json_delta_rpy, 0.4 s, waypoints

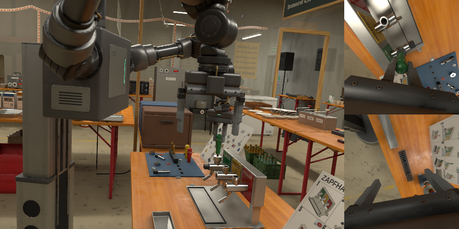R 437 -360 1170, 0 0 -100, 99 17 0, 110. L 513 242 1015, 0 0 -100, -89 45 0, 26. Base. Camera 409 -989 1287, -8 99 -15, 99 9 7

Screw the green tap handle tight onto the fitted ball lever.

{"right": {"position": {"x": 0.2, "y": 0.4, "z": -0.5}, "rotation": {"roll": 0.0, "pitch": 0.1, "yaw": 0.5}}, "left": {"position": {"x": 0.0, "y": 0.5, "z": 0.1}, "rotation": {"roll": 0.2, "pitch": 0.2, "yaw": -13.1}, "grip": 0.16}, "base": {"forward": -0.1, "left": 0.0, "turn_left": -0.1}}
